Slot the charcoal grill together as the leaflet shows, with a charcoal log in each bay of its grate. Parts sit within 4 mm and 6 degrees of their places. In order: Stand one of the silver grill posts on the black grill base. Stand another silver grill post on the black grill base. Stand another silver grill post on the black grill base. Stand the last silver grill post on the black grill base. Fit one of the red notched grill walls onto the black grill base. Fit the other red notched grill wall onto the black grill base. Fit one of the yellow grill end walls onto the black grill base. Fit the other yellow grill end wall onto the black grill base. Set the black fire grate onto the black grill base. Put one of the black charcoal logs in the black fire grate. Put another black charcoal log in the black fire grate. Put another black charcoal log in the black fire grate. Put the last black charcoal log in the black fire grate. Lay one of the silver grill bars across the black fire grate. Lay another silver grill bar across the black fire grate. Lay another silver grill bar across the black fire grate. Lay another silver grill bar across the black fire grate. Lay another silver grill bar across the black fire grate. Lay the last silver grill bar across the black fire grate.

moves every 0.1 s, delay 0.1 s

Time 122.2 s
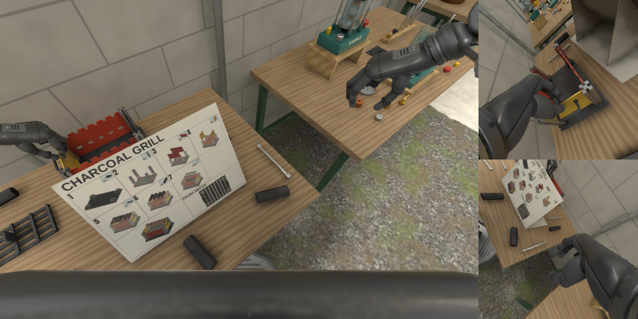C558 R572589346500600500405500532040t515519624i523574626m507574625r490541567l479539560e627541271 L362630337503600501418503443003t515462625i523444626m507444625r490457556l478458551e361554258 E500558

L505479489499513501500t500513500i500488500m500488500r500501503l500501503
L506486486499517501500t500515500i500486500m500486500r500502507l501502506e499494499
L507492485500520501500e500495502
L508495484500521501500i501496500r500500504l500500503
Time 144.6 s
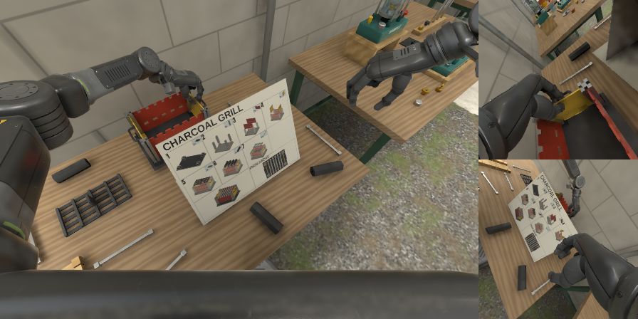C558 R572589345500600500405500532040t515519624i523574626m507574625r490541567l479539560e627541270 L457634397505600506420508440000t515460624i524447626m507447625r490457556l478458551e409565312 E500558

L499489498t500501500i500499500m500499500
L497480496t500501500i500498500m500498500
L492472491t500501500i500498500m501498500
L485473484t500502500i500497500m500498500
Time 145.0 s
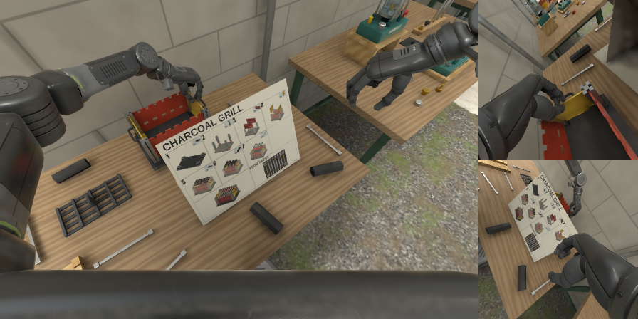C558 R571589345500600500405500532040t515519624i523574626m507574625r490541567l479539560e627541270 L456630396505600506420508440001t515462624i524446626m507445625r490457556l478458551e407563311 E500558

L475479474499500501500t500507500i499492500m500494500r500502503l500501503e465478483
L467488465t500512500i499488500m499488500r500501503e458482475
L461495458t500516500i499484500m499484500r500502507l501502506e455486469
L458498455499499500500t500513500i500487500m499487500l501501503
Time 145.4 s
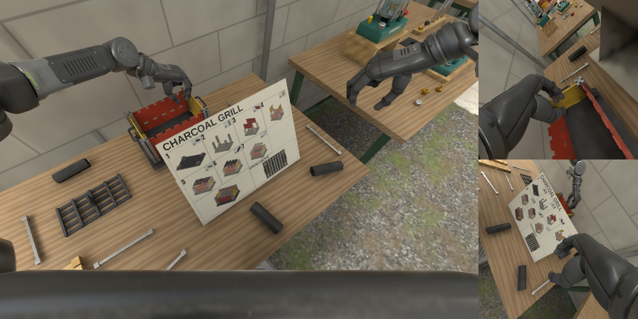C558 R571588345500600500405500532040t515519624i523574626m507574625r490541567l479539560e627541270 L446623385504600505420506440019t515470624i524436626m507436625r490458559l478459553e393555305 E500558

L457498455r500500504
L457499454498500501500r500500502l500500502
L457500454r500500502
L457500455
